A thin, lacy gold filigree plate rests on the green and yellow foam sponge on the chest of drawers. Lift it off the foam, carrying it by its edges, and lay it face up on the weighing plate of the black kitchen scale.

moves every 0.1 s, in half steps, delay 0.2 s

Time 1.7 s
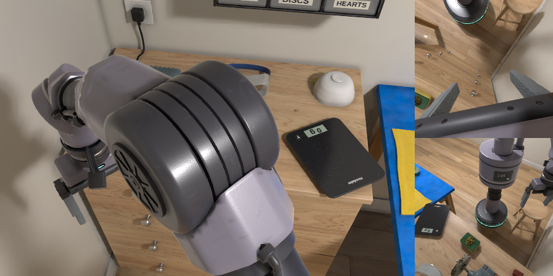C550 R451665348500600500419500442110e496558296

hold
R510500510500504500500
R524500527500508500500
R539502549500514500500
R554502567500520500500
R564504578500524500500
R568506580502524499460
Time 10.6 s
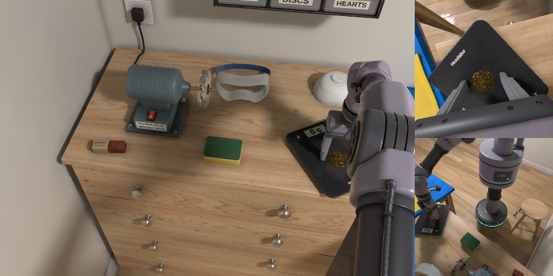C550 R578710405500600503401500517069e558608333

R501454497
R497430492
R495412486
R494404477
R492412471
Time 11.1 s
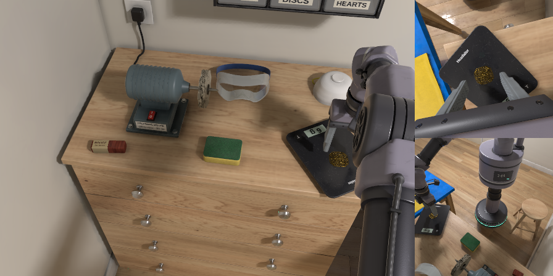C550 R578698404501600504402500517069e557600332

R492434471
R494462480
R498484490
hold
hold
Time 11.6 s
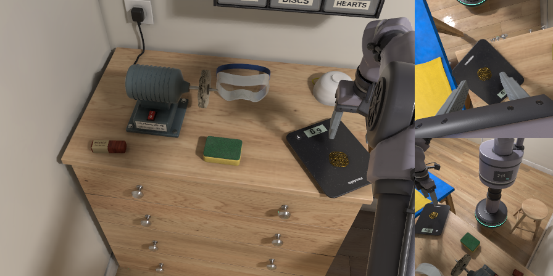C550 R576680398501600504401500517069e555581325

hold
hold
hold
hold
hold
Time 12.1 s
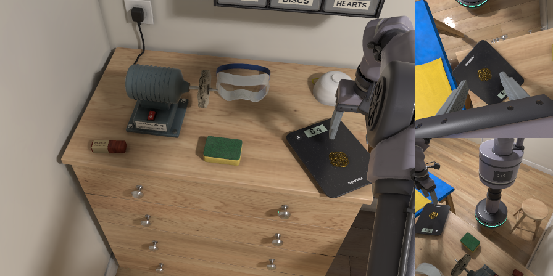C550 R576680398500600503401500517069e555581325

hold
hold
hold
hold
hold
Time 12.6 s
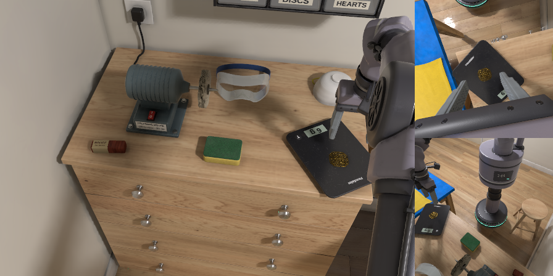C550 R576680398500600503401500517069e555581325

done
